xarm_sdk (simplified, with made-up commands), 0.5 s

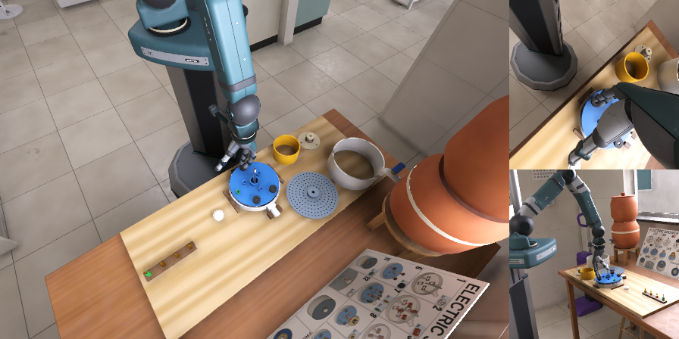R 360 274 116, 47 -37 -80, -64 48 -60, 96, tips 15 -12 123, 24 103 125, 6 103 125. Base. Camera 732 419 748, -51 -10 -86, -23 97 2
arm.set_servo_cartesian([359.7, 273.5, 115.9, -143.0, -0.8, -127.3])
arm.set_gripper_position(850)
arm.move_thumb(15.3, -12.2, 123.0)
arm.move_index(24.3, 102.7, 125.3)
arm.move_middle(6.1, 102.5, 125.2)
base.move(0.0, 0.0, 0.0)

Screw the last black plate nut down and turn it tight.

arm.set_servo_cartesian([318.5, 255.3, 106.8, -143.0, -0.3, -194.8])
arm.move_thumb(15.0, -13.0, 122.8)
arm.move_index(22.9, 109.8, 122.1)
arm.move_middle(7.3, 112.1, 125.0)
base.move(0.1, 0.0, 0.0)
